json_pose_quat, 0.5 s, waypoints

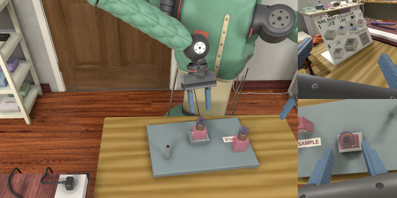R 527 42 157, 42 25 -87, 52 -85 0, 46. L 637 329 302, 92 -38 -7, -39 -88 -28, 110. Camera 1243 115 841, -69 -25 -68, -34 94 -1
{"right": {"position": [0.527, 0.042, 0.157], "rotation": [0.067, -0.932, -0.262, -0.242], "gripper": 0.046}, "left": {"position": [0.637, 0.329, 0.302], "rotation": [0.036, 0.689, -0.246, 0.680], "gripper": 0.110}}

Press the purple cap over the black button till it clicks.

{"right": {"position": [0.500, 0.025, 0.199], "rotation": [0.068, -0.933, -0.262, -0.239]}, "left": {"rotation": [0.036, 0.690, -0.246, 0.680]}}
